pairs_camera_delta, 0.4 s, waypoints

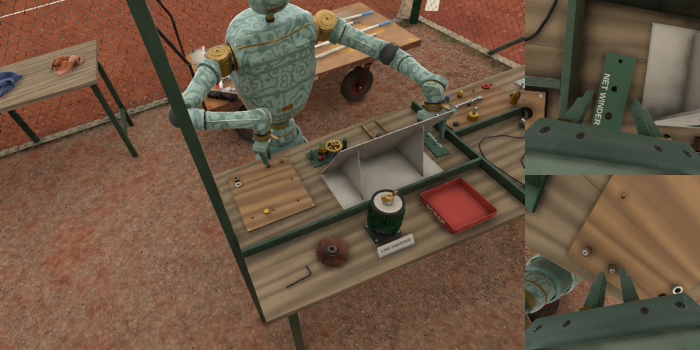R 19 -66 1390, 15 67 73, -35 73 -59, 24. L 691 -154 1372, 21 85 49, -96 26 -5, 68. Base. Camera 1025, -15 -66 -73

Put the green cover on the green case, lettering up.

L: position x=+2 y=+10 z=+10 | base forward=+0 left=+0 turn_left=+0.0
